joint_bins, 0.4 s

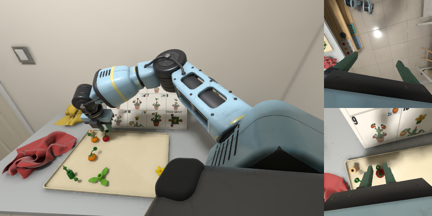R joints -40 143 53 78 -87 73 101, 634 -356 56, 14 -28 -95, -89 -46 0, 29. L joints 19 138 37 90 139 -104 28, 412 339 411, 0 0 -100, 0 100 0, 110. Torso joints 361. Base. Head -60 32. Camera 175 -78 464, 42 -74 -53, -87 -50 0

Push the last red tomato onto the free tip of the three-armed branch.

126 128 127 128 127 126 129 68 128 128 128 128 128 128 128 255 128 128 128 128 128 128
